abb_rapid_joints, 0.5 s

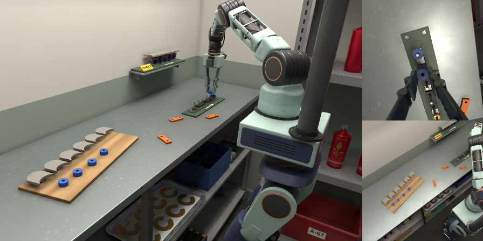R joints 32 63 -29 59 28 65 30, 483 -468 80, 0 0 -100, -100 0 0, 25. Torso joints 418. Base. Camera -156 963 531, 46 -80 -38, -86 -51 6
MoveAbsJ [32.4,62.6,-28.6,58.8,27.9,64.8,30.5], vmax, fine, tool0;
g_MoveTo 25.0;
Set_torso [418.0];
Set_base [0.0,0.0,0.0];

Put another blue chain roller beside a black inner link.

MoveAbsJ [32.5,63.5,-28.3,58.8,28.1,63.9,30.4], vmax, fine, tool0;
g_MoveTo 15.9;
Set_base [0.0,-0.1,0.0];
